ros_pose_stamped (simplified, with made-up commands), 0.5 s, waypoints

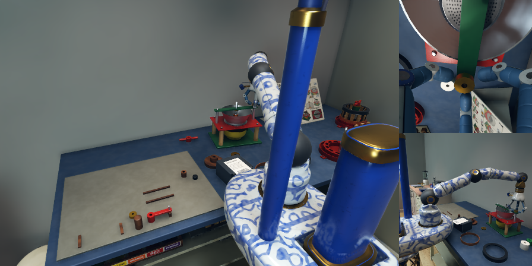R 625 -261 194, 0 0 -100, 83 -55 0, 38, tips 0 -27 133, 24 13 133, -23 14 133. Base. Camera -415 500 686, 82 -34 -47, -39 -92 0
pose: {position: {x: 0.6245, y: -0.2612, z: 0.1937}, orientation: {x: -0.881, y: -0.473, z: -0.001, w: 0.001}}
gripper: {position: 0.0377}
thumb: {thumb_x: 0.0000, thumb_y: -0.0266, thumb_z: 0.1329}
index: {index_x: 0.0238, index_y: 0.0132, index_z: 0.1326}
middle: {middle_x: -0.0228, middle_y: 0.0138, middle_z: 0.1329}
base: {forward: 0.0000, left: 0.0000, turn_left: 0.000}

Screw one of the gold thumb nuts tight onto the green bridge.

pose: {position: {x: 0.6243, y: -0.2613, z: 0.1937}, orientation: {x: -0.886, y: -0.463, z: -0.001, w: 0.001}}
gripper: {position: 0.0259}
thumb: {thumb_x: 0.0000, thumb_y: -0.0216, thumb_z: 0.1329}
index: {index_x: 0.0179, index_y: 0.0105, index_z: 0.1326}
middle: {middle_x: -0.0161, middle_y: 0.0098, middle_z: 0.1331}
base: {forward: 0.0000, left: 0.0001, turn_left: 0.000}
